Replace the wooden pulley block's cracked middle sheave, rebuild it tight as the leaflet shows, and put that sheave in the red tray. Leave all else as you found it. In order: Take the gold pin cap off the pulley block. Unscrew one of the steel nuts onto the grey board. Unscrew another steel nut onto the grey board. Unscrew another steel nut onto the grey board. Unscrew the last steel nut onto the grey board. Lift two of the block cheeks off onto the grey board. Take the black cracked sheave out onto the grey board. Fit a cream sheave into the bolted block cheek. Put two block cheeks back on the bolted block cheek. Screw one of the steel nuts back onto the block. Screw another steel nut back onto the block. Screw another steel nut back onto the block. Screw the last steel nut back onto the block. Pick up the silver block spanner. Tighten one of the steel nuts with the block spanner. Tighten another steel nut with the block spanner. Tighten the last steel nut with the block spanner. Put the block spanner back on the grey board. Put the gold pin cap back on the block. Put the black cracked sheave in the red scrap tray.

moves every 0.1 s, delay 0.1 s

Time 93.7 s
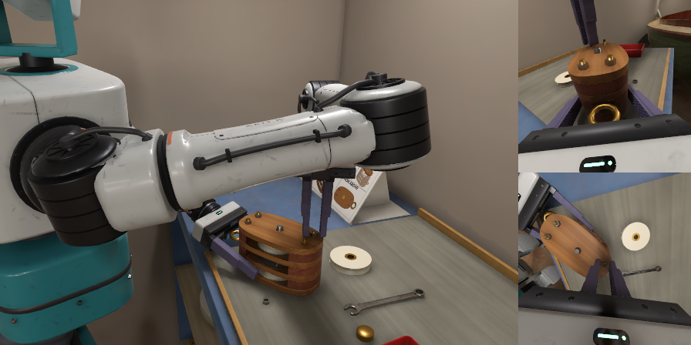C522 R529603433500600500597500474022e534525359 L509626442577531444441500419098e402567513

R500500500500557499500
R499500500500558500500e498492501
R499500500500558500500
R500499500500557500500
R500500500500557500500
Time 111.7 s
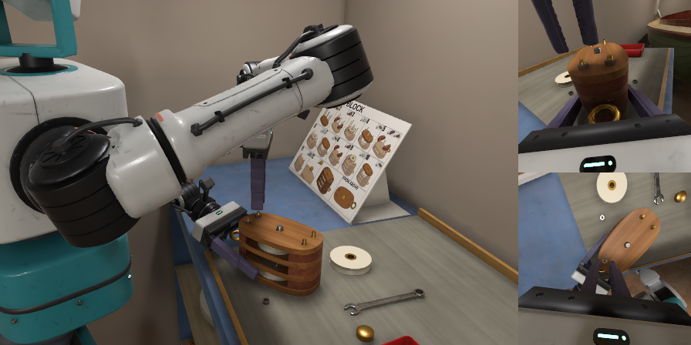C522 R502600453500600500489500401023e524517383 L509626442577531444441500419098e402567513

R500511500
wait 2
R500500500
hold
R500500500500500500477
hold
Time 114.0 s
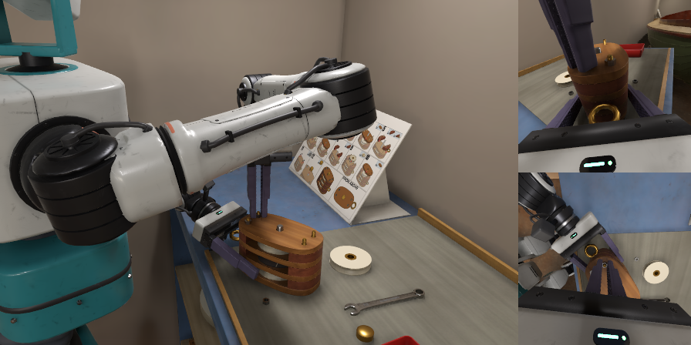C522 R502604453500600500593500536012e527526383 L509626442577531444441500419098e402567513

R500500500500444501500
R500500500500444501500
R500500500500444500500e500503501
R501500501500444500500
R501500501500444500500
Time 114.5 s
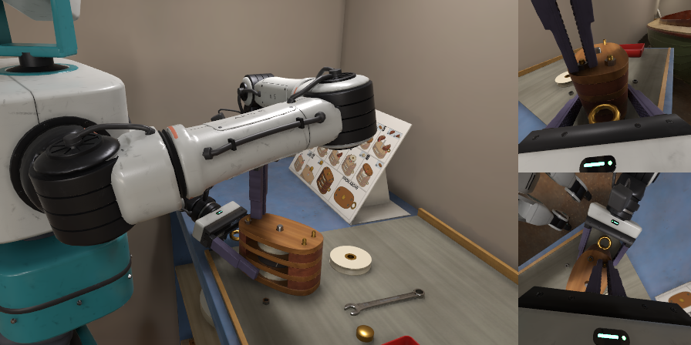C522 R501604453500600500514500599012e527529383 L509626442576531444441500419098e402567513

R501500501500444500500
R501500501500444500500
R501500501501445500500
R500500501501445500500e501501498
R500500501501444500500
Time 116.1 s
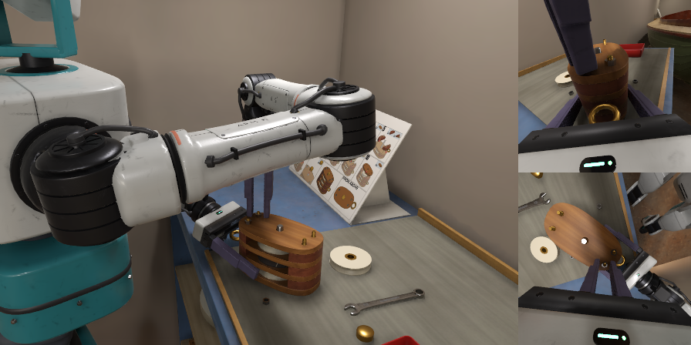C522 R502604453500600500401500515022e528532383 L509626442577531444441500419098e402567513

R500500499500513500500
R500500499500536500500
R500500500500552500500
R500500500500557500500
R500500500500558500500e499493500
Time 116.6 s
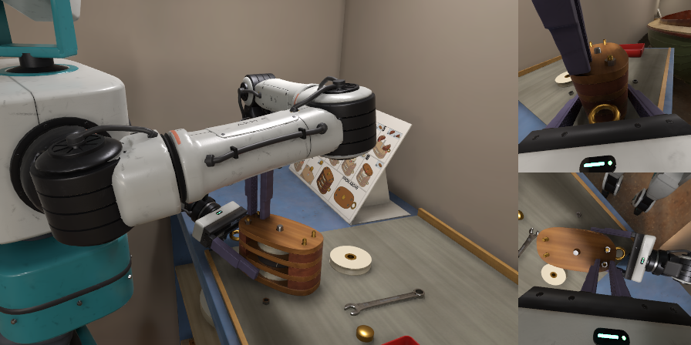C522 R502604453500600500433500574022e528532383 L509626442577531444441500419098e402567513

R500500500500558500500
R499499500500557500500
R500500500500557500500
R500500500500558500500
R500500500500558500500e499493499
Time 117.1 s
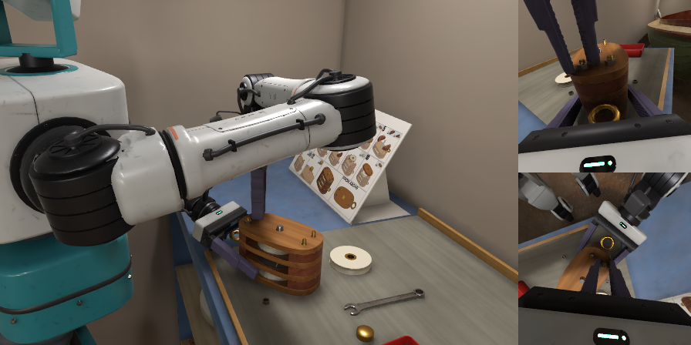C522 R502604453500600500535500594022e527529383 L509626442577531444441500419098e402567513

R500500500500557500500
R500500500500557500500
R499500499500557500500
R500500499501557500500
R500500500501558500500e499491498
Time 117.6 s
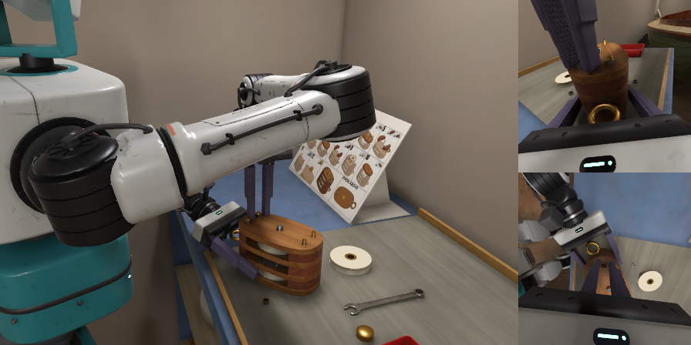C522 R502604453500600500599500513022e526526383 L509626442577531444441500419098e402567513

R500499500500558500500 L500500500
R500499500500557500500
R500500501500557500500
R500500500500558500500
R500500500500558500500
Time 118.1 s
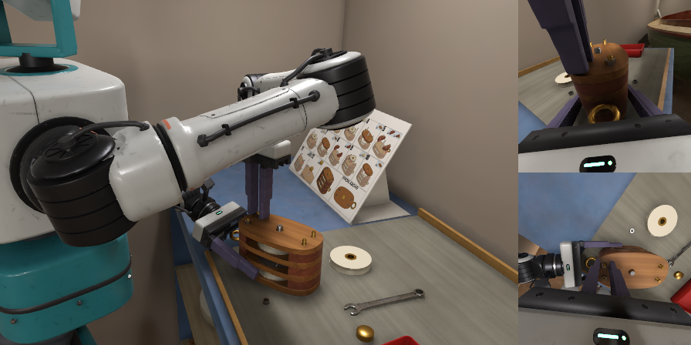C522 R502604453500600500557500418022e525522383 L509626442577531444441500419098e402567513

R500500500500557500500e496489501
R500500500500557500500
R500500500500557500500
R500500500500557500500
R500500500500544500500
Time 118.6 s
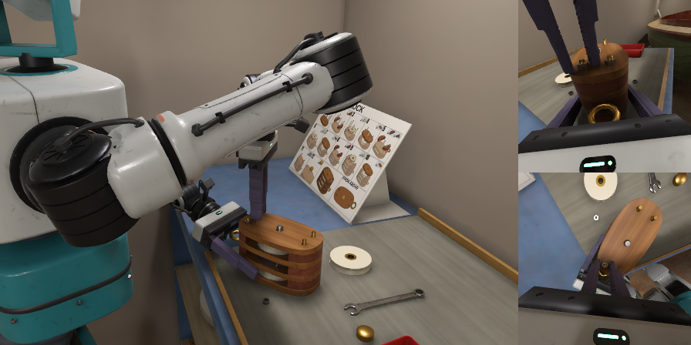C522 R502604453500600500453500411022e523516384 L509626442577531444441500419098e402567513

R500500500500521500500
R500500500500506500500
hold
hold
R500500500500499500478
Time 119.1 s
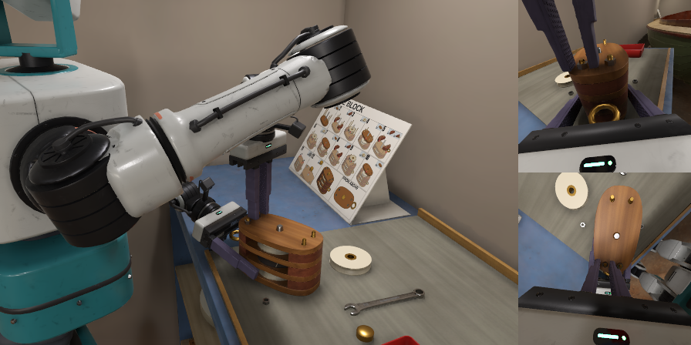C522 R502604453500600500437500422022e523515384 L509626442577531444441500419098e402567513

hold
hold
hold
hold
hold
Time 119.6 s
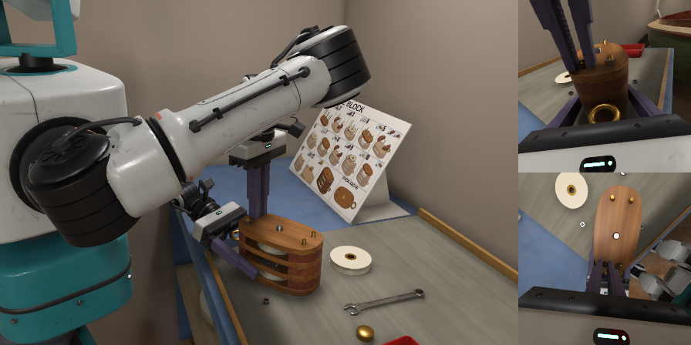C522 R501604453500600500438500422012e523515384 L509626442577531444441500419098e402567513

R501500501500487500500
R501500501500464500500
R501500501500448500500
R501499501500443500500
R501499501500442500500
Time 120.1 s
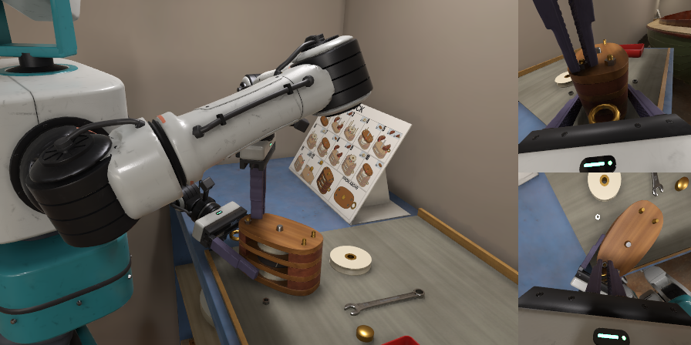C522 R501604453500600499512499401012e524519384 L509626442576531443441500420098e402567513

R501499501501442500500
R501499501501442500500e503506498
R501499501501442500500
R501499501500443500500
R501499501500443500500
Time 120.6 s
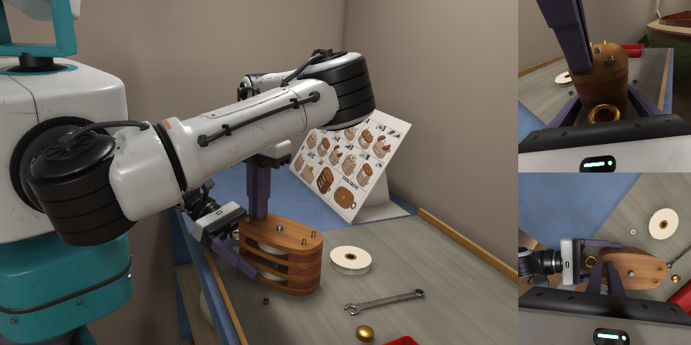C522 R501604453500600499589500454012e526523383 L509626442576531443441500420098e403566513

R501499501501442500500
R501499501501442500500
R500499501500442500500e501505500
R500499501500442500500
R500499501500443500500
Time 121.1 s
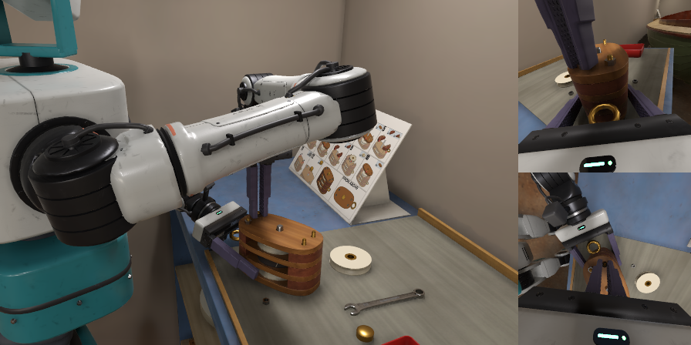C522 R502604453500600500574500567012e527527383 L509626442576531443441500420098e402567513

R500499501500443500500
R500499501500442501500e501503499
R500499501500442501500
R500499501500443500500
R500499501500443500500
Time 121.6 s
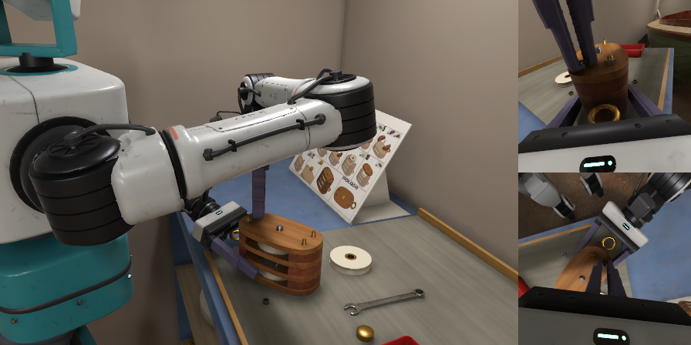C522 R502604453500600500486500599012e527530383 L509626442577531444441500420098e402567513

R500499501500442500500
R500499501500442500500
R500499500500443500500
R500499500501443500500e501500498
R500499500500456500500
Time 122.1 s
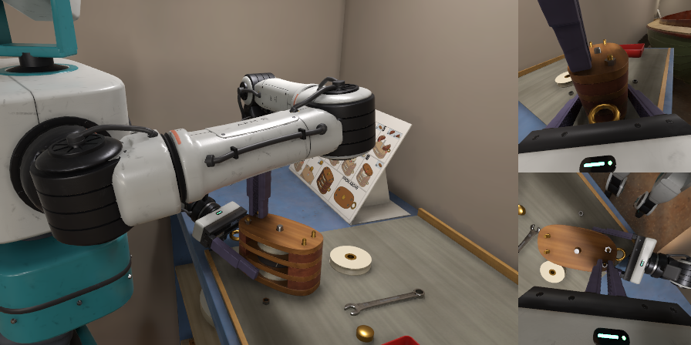C522 R502604453500600500406500533012e528532383 L509626442577531444441500419098e402567513

R500499500500479500500
hold
hold
R500500500500500500514
R500500500500500500510
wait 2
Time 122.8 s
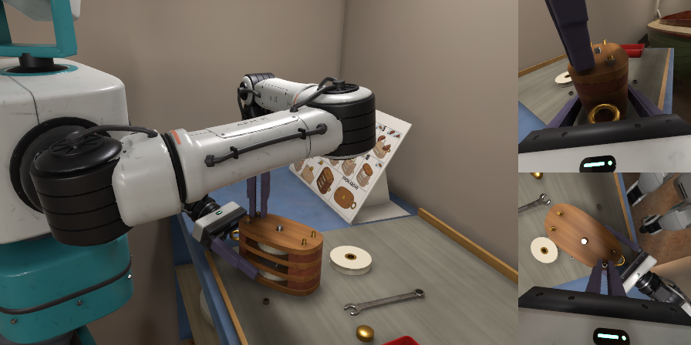C522 R502604453500600500401500515016e528532383 L509626442577531444441500419098e402567513

R500500500500504500500
R500500500500524500500
R500500500500546500500
R500500500500555500500
R500500500500557500500
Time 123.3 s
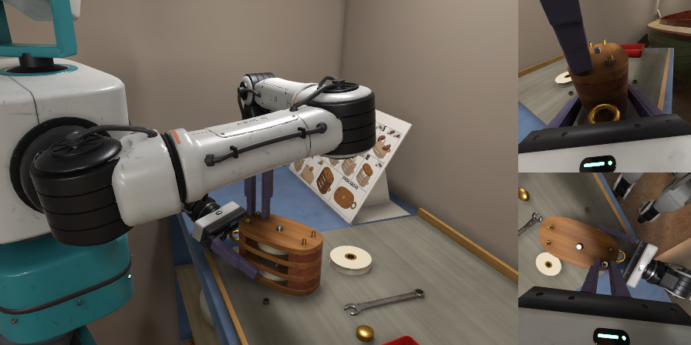C522 R502603453500600500419500558022e528531383 L509626442577531444441500419098e402567513

R500500500500558500500
R500500500500557500500e499493500
R500500500500557500500
R500500500501558500500
R500500500500558500500
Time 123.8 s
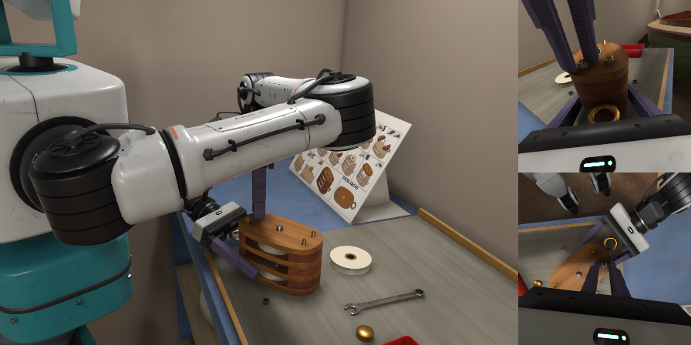C522 R502603453500600500514500599022e527529383 L509626442577531444441500419098e402567513

R500500500500557500500
R500500500500557500500
R500500500501557500500e499492499
R500500500501557500500
R499500500500557500500
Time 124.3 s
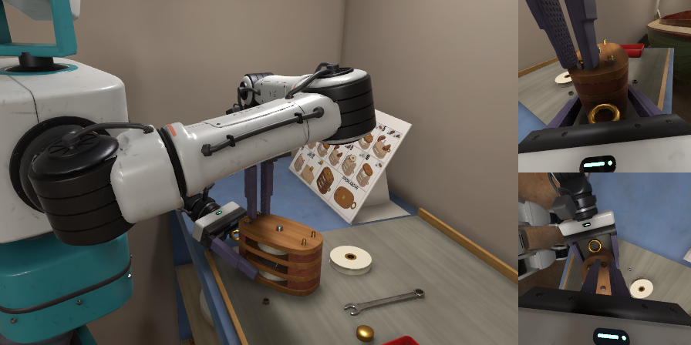C522 R502603453500600500594500534022e527526383 L509626442577531444441500419098e402567513

R500500500500558500500
R501499500500558500500
R500500499500557500500e497491501
R500500500500557500500
R500500500500558500500
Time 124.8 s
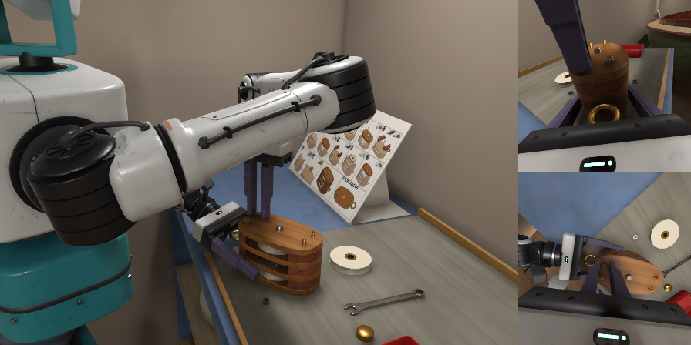C522 R502603453500600500574500432022e525522383 L509626442577531444441500420098e402567513

R500500500500558500500
R500500500500557500500
R500500500500557500500e496489501
R500500501500557500500
R500500500500553500500
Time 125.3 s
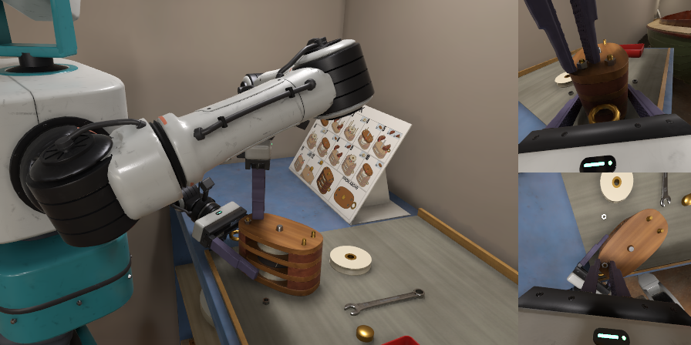C522 R501603453500600500463500407022e523517384 L509626442577531444441500419098e402567513

R501500500500533500500
R500500500500512500500
R500500500
hold
R500500500500499500478
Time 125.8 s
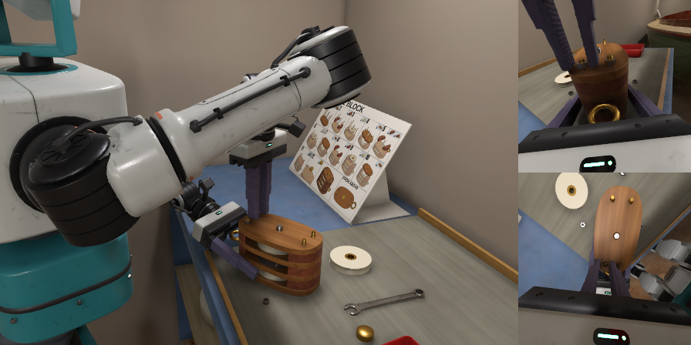C522 R501603453500600500437500422022e523515384 L509626442577531444441500420098e402567513

hold
R500500500500500500500
hold
hold
hold
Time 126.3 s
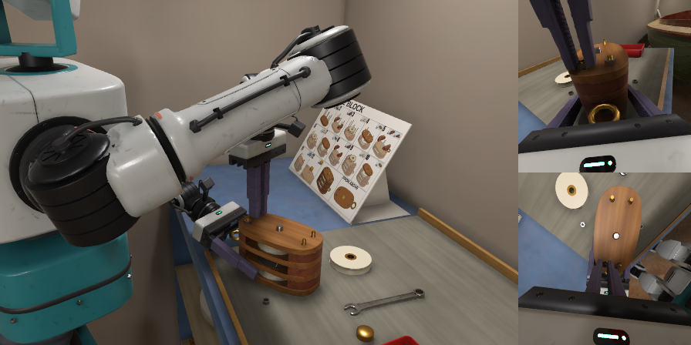C522 R501603453500600500438500422012e523515384 L509626442577531444441500420098e402567513

R501500501500496500500
R501500501500476500500
R501500501500454500500
R501500501500444500500
R501500501500443500500
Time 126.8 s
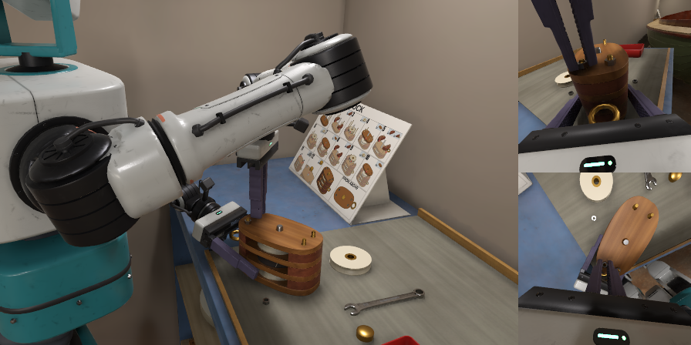C522 R501603453500600500490500401012e524519384 L509626442576531443441500420098e402566513

R501500501501442500500
R501500501501442500500
R501500501500442500500e502506499
R501500501500442500500
R501500501501442500500
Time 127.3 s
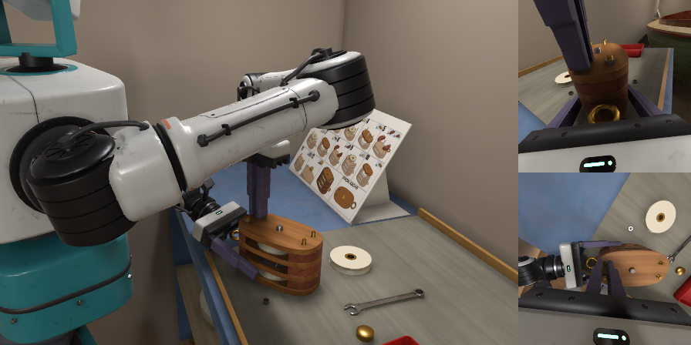C522 R501603453500600499584500445012e526523383 L509626442576531443440500420098e403566513

R501500501501442500500
R501500501500442500500
R501500501500442500500
R500500501500442500500
R500500501500442500500e501503499
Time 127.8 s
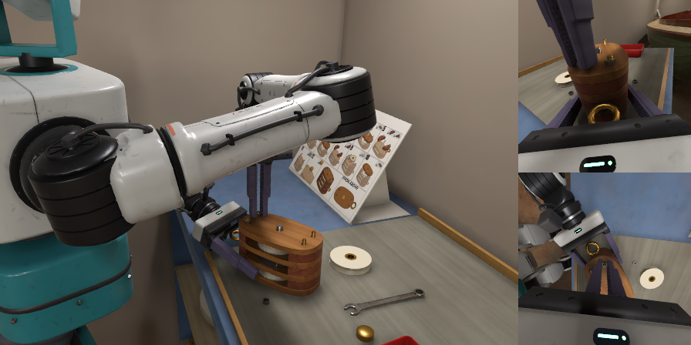C522 R502603453500600499587500549012e527527383 L509626442576531444441500420098e402567513

R500500501500442500500
R500500501500443501500
R500500501500443501500
R500500501500442500500
R500500501501442500500
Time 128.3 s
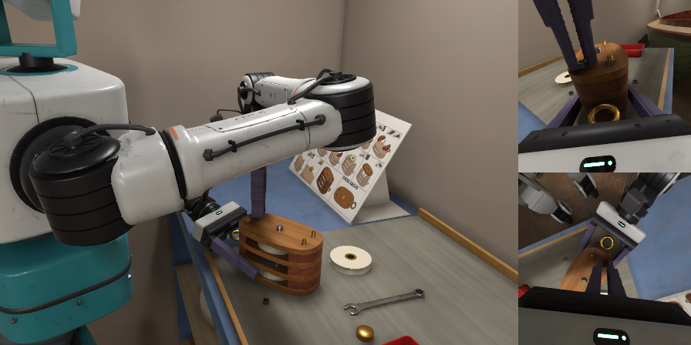C522 R502603453500600500486500599012e527530383 L509626442577531444441500420098e402567513

R500500501500443500500
R500500501500443500500e500501500
R500500501500442500500
R500500500500442500500
R500500500500447500500
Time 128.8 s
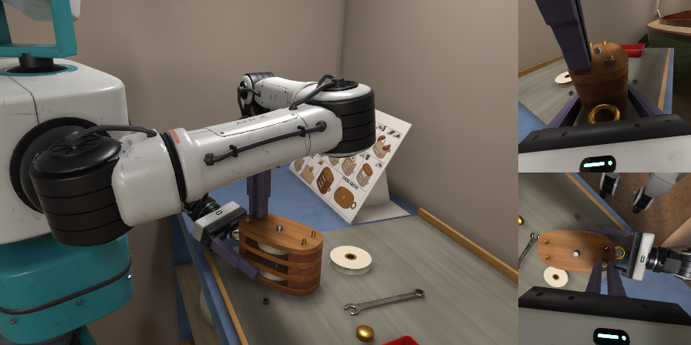C522 R502603453500600500410500543012e528532383 L509626442577531444441500419098e402567513

R500500500500467500500
R500500500500488500500
hold
hold
R500500500500500500514
R500500500500500500510
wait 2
